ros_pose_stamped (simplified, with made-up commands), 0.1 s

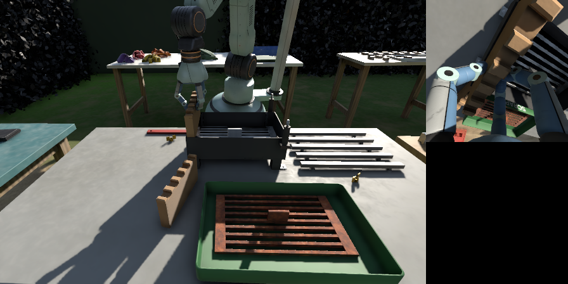R 302 -225 188, -5 1 -100, 14 99 0, 15, tips 0 -24 146, 6 10 141, -6 10 141. Base. Camera 996 -228 451, -86 8 -50, 10 99 -2
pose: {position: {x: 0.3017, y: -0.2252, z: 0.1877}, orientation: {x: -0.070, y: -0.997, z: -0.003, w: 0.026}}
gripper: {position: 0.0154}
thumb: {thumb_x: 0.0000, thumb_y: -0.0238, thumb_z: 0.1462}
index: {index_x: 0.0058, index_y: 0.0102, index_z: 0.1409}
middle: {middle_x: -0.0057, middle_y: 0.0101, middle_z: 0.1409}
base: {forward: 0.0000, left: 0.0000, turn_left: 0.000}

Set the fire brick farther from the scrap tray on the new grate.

pose: {position: {x: 0.3008, y: -0.2246, z: 0.1846}, orientation: {x: -0.070, y: -0.997, z: 0.001, w: 0.018}}
gripper: {position: 0.0008}
thumb: {thumb_x: 0.0000, thumb_y: 0.0039, thumb_z: 0.1318}
index: {index_x: -0.0104, index_y: -0.0061, index_z: 0.1265}
middle: {middle_x: 0.0108, middle_y: -0.0061, middle_z: 0.1256}
